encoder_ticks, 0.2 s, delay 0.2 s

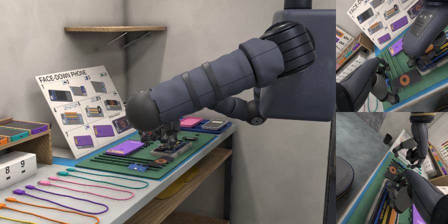R joints 18 31 -22 112 66 -86 -43, 431 -137 880, 1 1 -100, 17 99 2, 5, tips 17 33 106, 18 62 107, 6 44 68, -10 41 60, -22 41 54. L joints 65 20 -89 117 29 -92 87, 439 -21 913, -1 0 -100, -99 14 1, 35, tips 15 -13 110, 16 -80 111, 7 -44 74, -10 -40 66, -22 -39 59. Torso joints 731. Base. Camera 54 1215 1291, 27 -94 -20, -96 -27 0
2250,2406,1798,3326,2797,1067,1556,5,17,33,106,18,62,107,6,44,68,-10,41,60,-22,41,54,2789,2274,1030,3385,2378,1000,3033,35,15,-13,110,16,-80,111,7,-44,74,-10,-40,66,-22,-39,59,731,0,0,2048

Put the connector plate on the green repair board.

2255,2405,1802,3330,2799,1058,1562,2,17,35,105,18,60,106,6,44,68,-10,42,60,-21,41,55,2790,2274,1030,3385,2379,1000,3033,35,15,-12,111,16,-80,111,7,-44,74,-10,-40,66,-22,-39,59,730,0,0,2048
